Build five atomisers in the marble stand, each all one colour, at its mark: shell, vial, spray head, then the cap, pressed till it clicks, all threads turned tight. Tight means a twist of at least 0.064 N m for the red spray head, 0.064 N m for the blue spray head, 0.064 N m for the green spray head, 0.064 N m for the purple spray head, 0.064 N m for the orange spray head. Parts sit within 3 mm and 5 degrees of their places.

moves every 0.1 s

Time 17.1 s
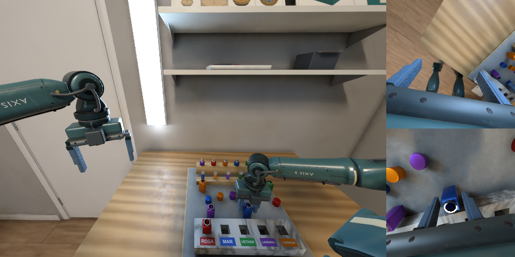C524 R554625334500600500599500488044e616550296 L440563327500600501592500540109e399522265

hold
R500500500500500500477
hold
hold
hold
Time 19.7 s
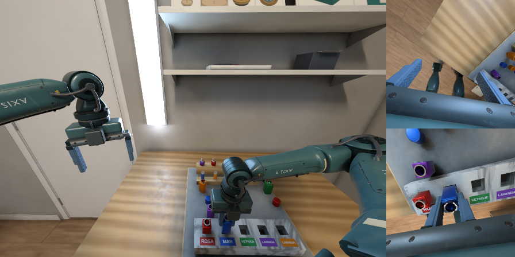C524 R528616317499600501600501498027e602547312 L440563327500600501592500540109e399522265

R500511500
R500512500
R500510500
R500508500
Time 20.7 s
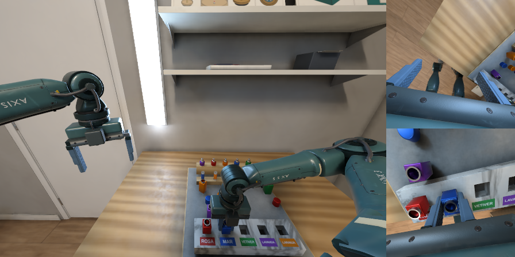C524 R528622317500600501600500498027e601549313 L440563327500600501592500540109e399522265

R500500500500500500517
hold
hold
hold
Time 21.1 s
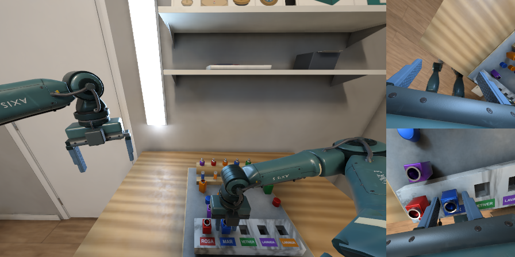C524 R528622317500600501600500498044e601549313 L440563327500600501592500540109e399522265

R500498500
R500488500e501493499 Le500500500
R502476501e506489495
R510467507e512490488
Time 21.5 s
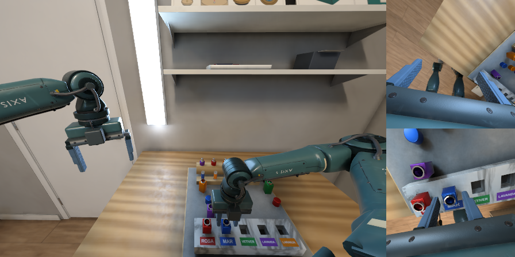C524 R529614317499600501600501498044e602546312 L440563327500600501592500540109e399522265

R520464515
R531474523500501500500
R539486529
R543494532
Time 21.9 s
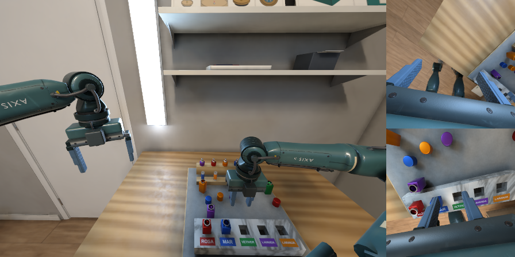C524 R544605328499600501600501497044e613546301 L440563327500600501592500540109e399523265

R543497532
R543499532500501499500
R543500532
R543501532
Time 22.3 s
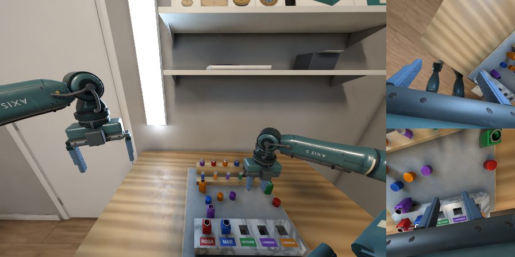C524 R564605342499600501600501496044e619548291 L440563327500600501592500540109e399522265

R543501532
R543502532500501499500
R541504531
R537511529
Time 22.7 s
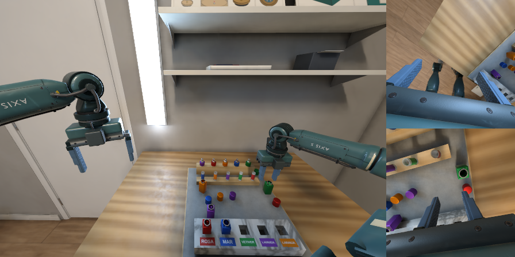C524 R583606355499600500600501495044e620549290 L440563327500600501592500540109e399522265

R532518525
R520521515500501500500
R509520507
R502512502
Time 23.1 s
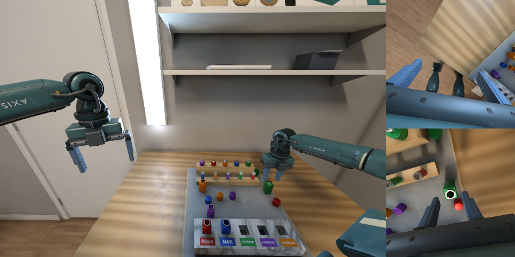C524 R591614361499600500600501494044e618549292 L440563327500600501592500540109e399522265

R500504501
R499501500
hold
hold
hold
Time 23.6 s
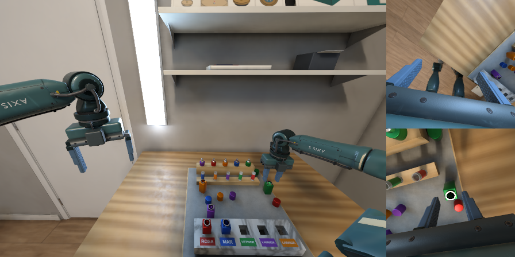C524 R591615361499600500600501494044e618549292 L440563327500600501592500540109e399522265

R500505500
R500512500500502500500
R500518500
R500521500500501500500
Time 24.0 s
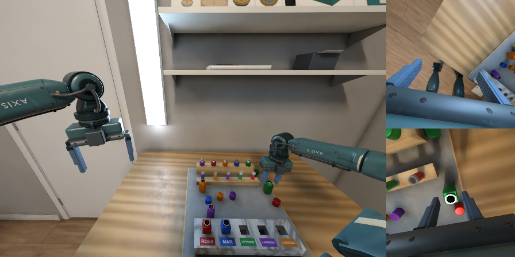C524 R591620361499600500600501492044e618549293 L440563327500600501592500540109e399522265

R500518499500501500500
R500511500
R500505500
hold
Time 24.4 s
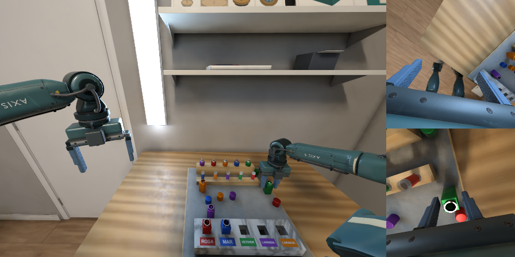C524 R591625361499600500600501491044e617550294 L440563327500600501592500540109e399522265

hold
hold
R500500500500500500477
hold
hold
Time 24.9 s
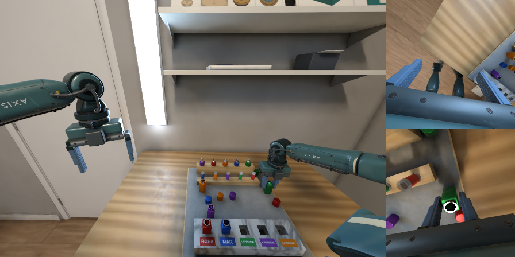C524 R591625361499600500600501491030e617550294 L440563327500600501592500540109e399522265

hold
hold
hold
R498494498
R495484495
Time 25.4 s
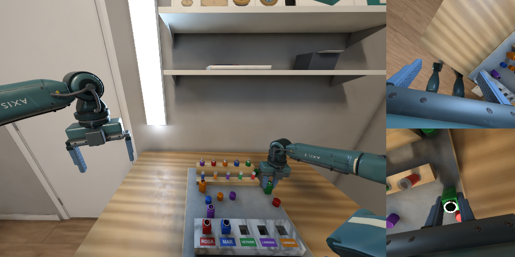C524 R590624361499600500600501492027e617550294 L440563327500600501592500540109e399522265

R486479487501499500500
R474480475
R467485466500499500500
R464490463499498500500
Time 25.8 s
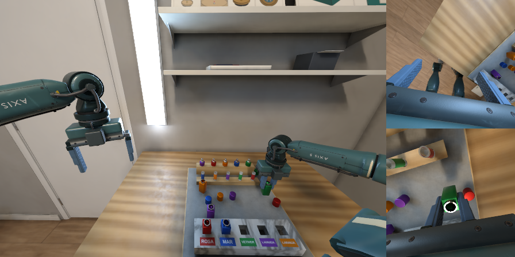C524 R580616351500600501600500493027e620549288 L440563327500600501592500540109e399522265

R463494462
R462496462499499500500
R462497462
R462498462500498501500
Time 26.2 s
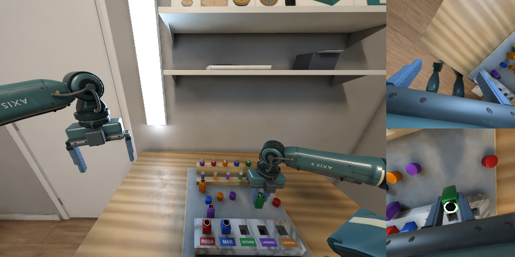C524 R563614334501600501600500495027e621549288 L440563327500600501592500540109e399522265

R464499463
R466500466499499500500
R471500471499499500500
R479500479
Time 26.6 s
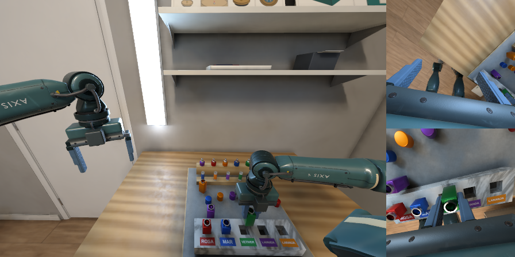C524 R548614319500600501600500497027e618550294 L440563327500600501592500540109e399522265

R488500487
R495500495
hold
hold
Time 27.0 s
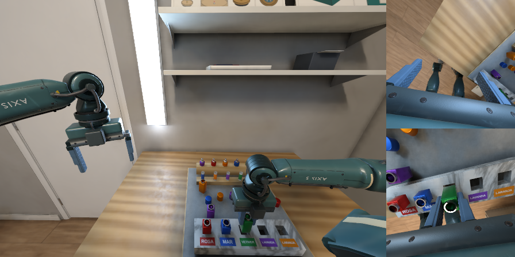C524 R545614316500600501600500497027e616550296 L440563327500600501592500540109e399522265

R500502500
R500505500
R500507500
R500509500
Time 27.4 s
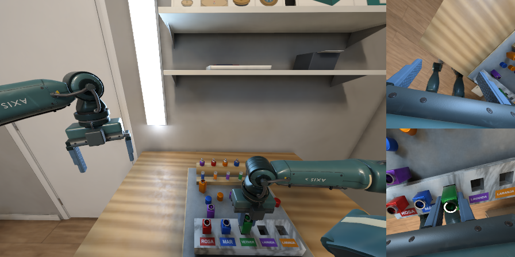C524 R545615316500600501600500497027e616550296 L440563327500600501592500540109e399522265

R500511500
R500512500
R500510500
R500508500
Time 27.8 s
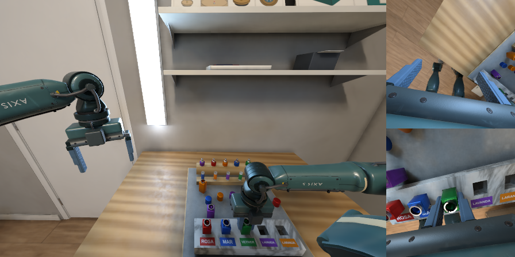C524 R545621316500600500600500497027e616551297 L440563327500600501592500540109e399522265

R500505500e500498502
R500503500e499498502
Re500499501
hold
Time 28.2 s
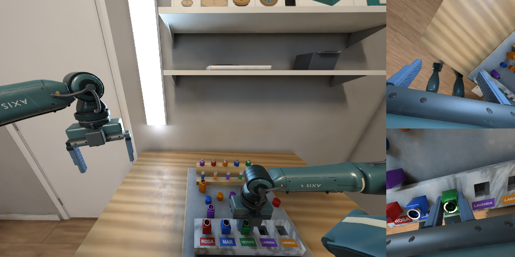C524 R545622316500600501600500497027e615551297 L440563327500600501592500540109e399523265

hold
R500500500500500500517
hold
hold
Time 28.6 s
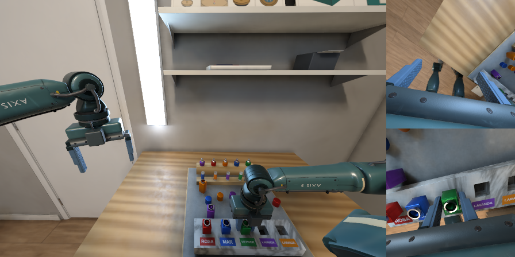C524 R545622316500600501600500497039e615551297 L440563327500600501592500540109e399522265

hold
R500499500
R500490499
R500479500
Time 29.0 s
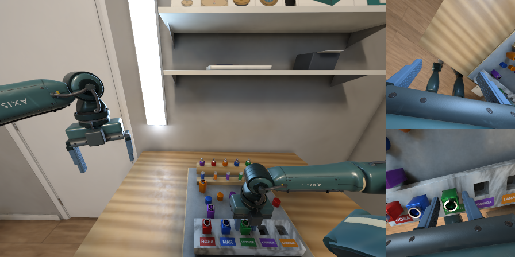C524 R545621316500600500600500497044e615550297 L440563327500600501592500540109e399522265

R496469503
R490464506500501500500
R478473513500503500500
R467488520500504500500e471492535
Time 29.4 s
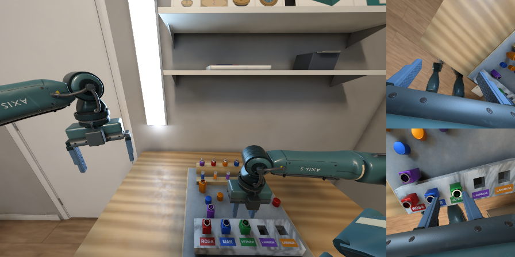C524 R540607319500600501600500495044e612548302 L440563327500600501592500540109e399523265

R462498523500503500500e465492538
R462503523500503500500
R466510520500503500500
R471516517500503500500
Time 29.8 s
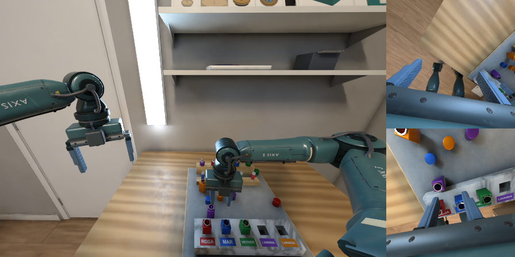C524 R523608329500600500600500490044e597546317 L440563327500600501592500540109e399523265

R482518511
R492516505500501501500
R498509501
R500503500
